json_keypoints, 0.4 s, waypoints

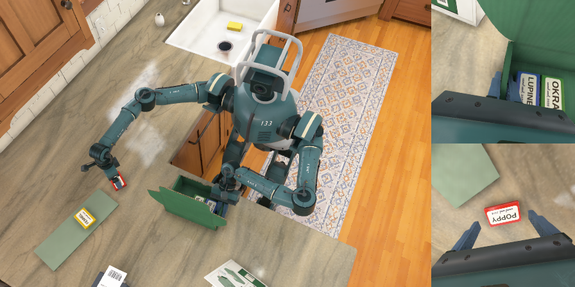R 573 -428 50, -1 0 -100, -43 -90 0, 103. L 476 60 37, 63 16 -76, 14 -99 -8, 12. Base. Camera 916 343 1402, -45 -30 -84, -53 85 -2
{"right": {"points": [573.3, -428.8, 170.4, 598.9, -372.7, 50.5, 546.4, -484.1, 50.4]}, "left": {"points": [401.3, 40.9, 128.3, 478.6, 44.1, 35.2, 474.0, 75.3, 37.8]}, "base": [0.0, 0.0, 0.000]}

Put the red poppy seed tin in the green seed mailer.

{"right": {"points": [573.3, -428.6, 138.0, 593.8, -383.0, 18.0, 550.8, -473.6, 18.1]}, "left": {"points": [402.6, 40.5, 118.8, 479.0, 47.5, 25.6, 474.9, 74.9, 28.4]}}
